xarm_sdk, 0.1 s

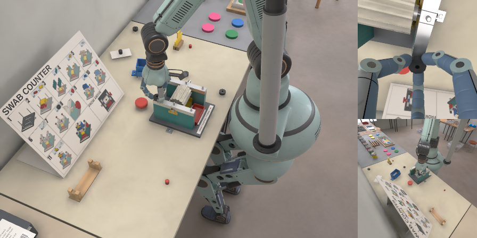R 288 174 121, 0 -1 -100, 30 95 -1, 19, tips 0 -17 145, 16 7 145, -14 10 145. Base. Camera -91 932 1013, 23 -60 -77, -92 -38 2
arm.set_servo_cartesian([287.7, 174.3, 120.8, -179.6, 0.0, 162.3])
arm.set_gripper_position(113)
arm.move_thumb(0.0, -17.3, 144.8)
arm.move_index(15.8, 6.6, 144.9)
arm.move_middle(-14.5, 10.3, 145.4)
base.move(0.0, 0.0, 0.0)

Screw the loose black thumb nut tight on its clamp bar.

arm.set_servo_cartesian([288.7, 173.8, 122.8, -179.7, 0.2, 133.0])
arm.set_gripper_position(24)
arm.move_thumb(0.0, 2.8, 133.4)
arm.move_index(-13.3, -4.3, 125.9)
arm.move_middle(11.4, -9.7, 124.5)
base.move(0.1, 0.0, 0.0)
